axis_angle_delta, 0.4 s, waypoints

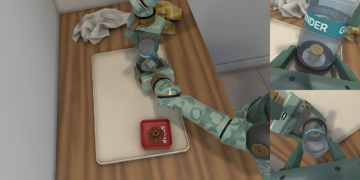R 566 -105 137, 0 -1 -100, 96 -28 0, 57. L 564 -98 35, 35 -86 -38, -93 -38 0, 94. Base. Camera 507 467 766, 12 -52 -84, -99 -7 -9

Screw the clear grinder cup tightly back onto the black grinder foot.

right position: 0.0 0.2 -0.6; gripper: 4.7
left position: 0.0 -0.1 0.0; rotation: 0.43 -0.87 0.23 0.1; gripper: 8.3
base: 0.0 0.0 0.0
